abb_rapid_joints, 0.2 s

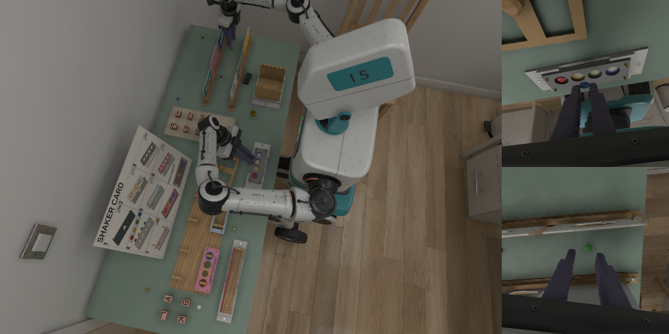R joints 101 50 -120 47 -70 80 3, 547 -523 64, -1 1 -100, -18 -98 -1, 32. L joints 98 16 -113 90 134 -87 62, 295 54 68, -64 3 -77, -3 -100 -1, 14. Torso joints 314. Base. Camera 223 479 1191, 5 -33 -94, -97 -25 3
T_ROB_R: MoveAbsJ [101.3,50.4,-120.1,47.0,-69.5,80.4,3.3], vmax, fine, tool0;
T_ROB_R: g_MoveTo 32.2;
T_ROB_L: MoveAbsJ [97.5,15.8,-112.7,90.2,134.2,-86.8,62.3], vmax, fine, tool0;
T_ROB_L: g_MoveTo 14.5;
Set_torso [314.1];
Set_base [0.0,0.0,0.0];

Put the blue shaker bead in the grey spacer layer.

T_ROB_R: MoveAbsJ [99.4,50.6,-120.0,47.9,-70.0,77.5,4.1], vmax, fine, tool0;
T_ROB_L: MoveAbsJ [94.8,12.2,-111.6,90.6,134.5,-80.6,69.0], vmax, fine, tool0;
T_ROB_L: g_MoveTo 12.6;
Set_base [-0.1,0.0,0.0];
